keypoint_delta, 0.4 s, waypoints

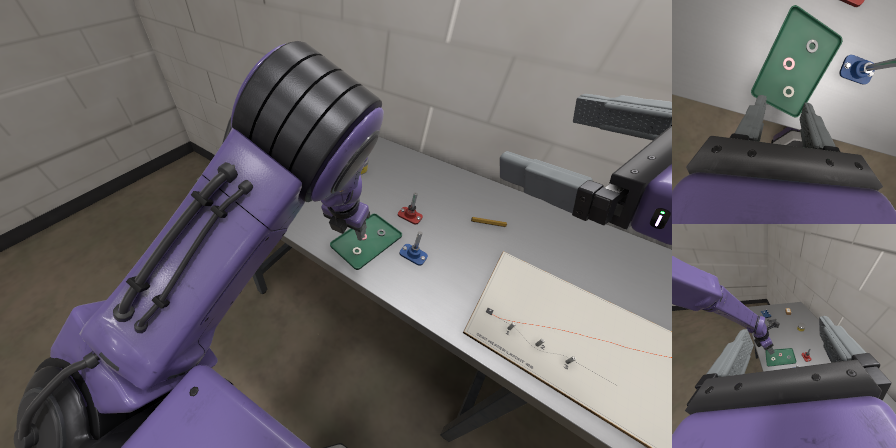R 212 159 259, -46 22 86, 81 -30 51, 94. L 37 560 498, 16 94 29, 86 1 -50, 49. Camera 1497, 0 74 68, 100 0 0

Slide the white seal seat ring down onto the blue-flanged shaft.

R500500500500500501500500501 L521555516494505482494507482
